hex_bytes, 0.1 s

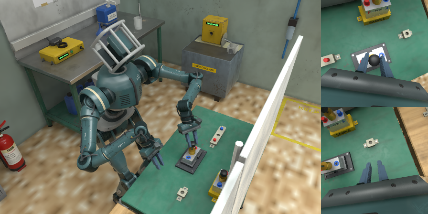R -31 1011 808, 39 87 -30, -61 0 -79, 18. L 143 1024 957, 21 88 -42, -89 -1 -45, 31. Base. Camera 2007, -2 63 78, 100 3 0

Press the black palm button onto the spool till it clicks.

800800800800800800D4E7EC801827800800800FFF800800800
